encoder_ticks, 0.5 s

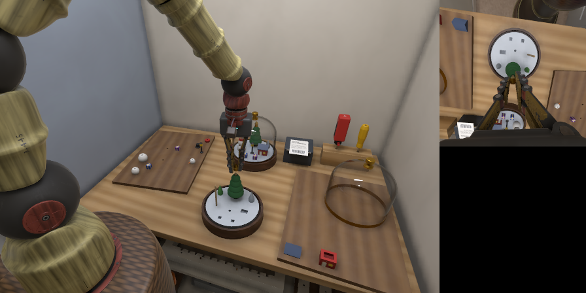R joints 29 3 40 96 0 41 -35, 465 -242 182, -1 0 -100, -10 99 0, 13. Torso joints 282. Base. Camera -164 -379 668, 81 24 -54, 27 -96 -3
2380,2084,2506,3143,2047,2509,1649,13,282,0,0,2048

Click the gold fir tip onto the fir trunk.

2380,2090,2510,3141,2047,2502,1649,4,282,0,0,2048
